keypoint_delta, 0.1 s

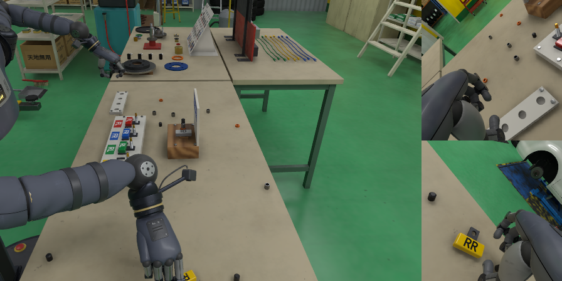R -64 581 411, 3 100 -5, 45 -6 -89, 23, tips 17 21 107, 17 73 107, 6 43 74, -10 40 66, -21 40 59. L -398 498 1286, 6 100 0, -100 6 2, 14, tips 18 -26 106, 18 -67 108, 6 -44 74, -10 -40 66, -21 -39 59. Base. Camera 621, 2 52 85, 100 -3 0

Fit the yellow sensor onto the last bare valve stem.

R504512498497501503504500496t500500500m500500500l500500499 L500500500496500501505500500t500501501i500501500m500500500r500500500l500500499 B500500500
